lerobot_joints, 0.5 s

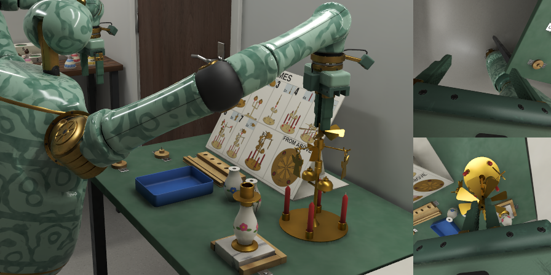R joints 149 45 -122 57 -116 134 -29, 592 -436 248, 0 -1 -100, -23 -97 1, 13. L joints 27 134 4 121 164 -96 54, 390 366 203, 0 0 -100, 0 -100 0, 110. Torso joints 164. Base. Camera -239 -1266 636, 51 79 -35, 84 -54 1
{"right_j1.pos": 149.4, "right_j2.pos": 44.7, "right_j3.pos": -121.6, "right_j4.pos": 57.1, "right_j5.pos": -115.8, "right_j6.pos": 133.5, "right_j7.pos": -28.7, "right_grip.pos": 12, "left_j1.pos": 27.4, "left_j2.pos": 133.6, "left_j3.pos": 3.5, "left_j4.pos": 121.0, "left_j5.pos": 163.9, "left_j6.pos": -96.5, "left_j7.pos": 53.8, "left_grip.pos": 100, "t1.pos": 164.1, "forward.pos": 0.0, "left.pos": 0.0, "turn_left.pos": 0.0}

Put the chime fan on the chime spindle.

{"right_j1.pos": 148.2, "right_j2.pos": 46.1, "right_j3.pos": -120.5, "right_j4.pos": 59.1, "right_j5.pos": -115.5, "right_j6.pos": 131.7, "right_j7.pos": -26.5, "right_grip.pos": 0, "left_j1.pos": 27.3, "left_j2.pos": 133.6, "left_j3.pos": 3.5, "left_j4.pos": 121.0, "left_j5.pos": 163.9, "left_j6.pos": -96.5, "left_j7.pos": 53.8, "left_grip.pos": 100, "t1.pos": 164.1, "forward.pos": 0.0, "left.pos": -0.1, "turn_left.pos": 0.0}
